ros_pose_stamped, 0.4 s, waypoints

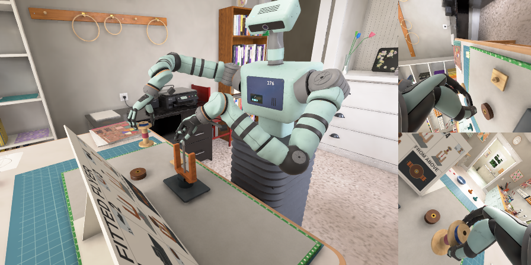R 593 -169 175, 0 0 -100, 100 -1 0, 52, tips 13 6 105, 18 70 105, 3 70 105. L 510 -56 127, 71 -1 -70, 1 100 -1, 14, tips 13 -21 104, 14 -58 105, 5 -38 52. Base. Camera 851 541 426, -55 -75 -37, -80 60 -3
right_pose: {position: {x: 0.5934, y: -0.1686, z: 0.1749}, orientation: {x: -0.711, y: -0.703, z: 0.001, w: 0.001}}
right_gripper: {position: 0.0518}
right_thumb: {thumb_x: 0.0131, thumb_y: 0.0056, thumb_z: 0.1046}
right_index: {index_x: 0.0181, index_y: 0.0700, index_z: 0.1051}
right_middle: {middle_x: 0.0033, middle_y: 0.0700, middle_z: 0.1051}
left_pose: {position: {x: 0.5097, y: -0.0560, z: 0.1273}, orientation: {x: 0.002, y: 0.923, z: -0.005, w: 0.385}}
left_gripper: {position: 0.0139}
left_thumb: {thumb_x: 0.0130, thumb_y: -0.0213, thumb_z: 0.1044}
left_index: {index_x: 0.0136, index_y: -0.0579, index_z: 0.1051}
left_middle: {middle_x: 0.0052, middle_y: -0.0377, middle_z: 0.0525}
base: {forward: 0.0000, left: 0.0000, turn_left: 0.000}

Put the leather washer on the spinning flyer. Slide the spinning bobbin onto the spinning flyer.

right_pose: {position: {x: 0.5728, y: -0.1198, z: 0.2233}, orientation: {x: -0.707, y: -0.707, z: 0.000, w: 0.001}}
right_gripper: {position: 0.0374}
right_thumb: {thumb_x: 0.0137, thumb_y: 0.0210, thumb_z: 0.1037}
right_index: {index_x: 0.0176, index_y: 0.0608, index_z: 0.1045}
right_middle: {middle_x: 0.0035, middle_y: 0.0638, middle_z: 0.1043}
left_pose: {position: {x: 0.5275, y: -0.0003, z: 0.1866}, orientation: {x: 0.004, y: 0.923, z: 0.002, w: 0.385}}
left_gripper: {position: 0.0000}
left_thumb: {thumb_x: 0.0139, thumb_y: -0.0360, thumb_z: 0.1004}
left_index: {index_x: 0.0151, index_y: -0.0433, index_z: 0.1011}
left_middle: {middle_x: 0.0052, middle_y: -0.0377, middle_z: 0.0524}
base: {forward: 0.0008, left: 0.0007, turn_left: -0.001}
